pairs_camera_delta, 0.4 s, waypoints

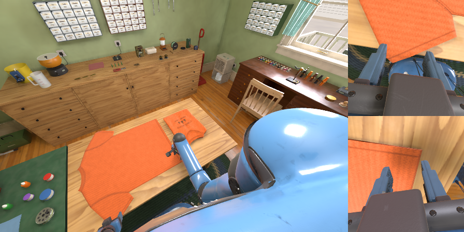R 34 288 920, 1 67 74, 75 48 -45, 49. L -325 558 682, -24 26 94, 88 -36 32, 61. Base. Head -29 49. Camera 946, -1 -67 -74

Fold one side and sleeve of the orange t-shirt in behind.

R: position x=-5 y=+33 z=+44 | L: position x=-17 y=+18 z=+50 | base forward=+0 left=+0 turn_left=+0.0
